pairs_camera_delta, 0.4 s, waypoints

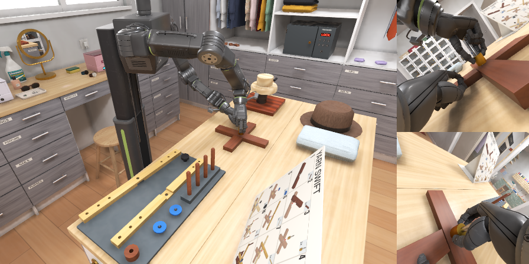R 204 -14 1101, 2 84 54, -8 54 -84, 23, tips 14 22 104, 20 57 105, 5 58 105, -9 36 47, -18 36 42. L 208 -23 1210, 33 93 13, -71 16 68, 0, tips 28 -66 79, 24 -92 102, 4 -33 54, -8 -32 49, -18 -32 46. Base. Camera 629, -1 -84 -54

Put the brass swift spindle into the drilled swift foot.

R: position x=+0 y=+1 z=-1 rotation rx=-0.5 ry=-45.3 rz=-28.3 grip=+9 thumb thumb_x=+0 thumb_y=-6 thumb_z=+0 index index_x=+0 index_y=+5 index_z=+0 middle middle_x=+0 middle_y=+5 middle_z=+0 ring ring_x=+0 ring_y=+0 ring_z=+1 little little_x=+1 little_y=-1 little_z=+1 | L: position x=+0 y=+4 z=+3 rotation rx=+0.9 ry=-0.5 rz=+0.6 thumb thumb_x=+0 thumb_y=+0 thumb_z=+0 index index_x=-2 index_y=+15 index_z=+4 middle middle_x=+0 middle_y=+0 middle_z=+0 ring ring_x=+0 ring_y=+0 ring_z=+0 little little_x=+0 little_y=+0 little_z=+0 | base forward=+0 left=+0 turn_left=+0.0
